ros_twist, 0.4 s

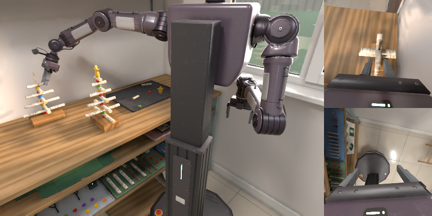R 307 -105 29, 0 0 -100, 0 -100 0, 110. L -189 847 223, -48 13 -87, 26 97 0, 32. Base. Camera -739 -268 611, 75 48 -47, 53 -85 -1

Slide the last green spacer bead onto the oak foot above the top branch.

right_twist: {linear: {x: 0.000, y: 0.000, z: 0.000}, angular: {x: 0.00, y: 0.00, z: 0.00}}
right_gripper: {position: 0.110}
left_twist: {linear: {x: 0.047, y: -0.012, z: 0.035}, angular: {x: 0.00, y: 0.00, z: 0.02}}
left_gripper: {position: 0.032}
cmd_vel: {linear: {x: 0.000, y: 0.000}, angular: {z: 0.000}}
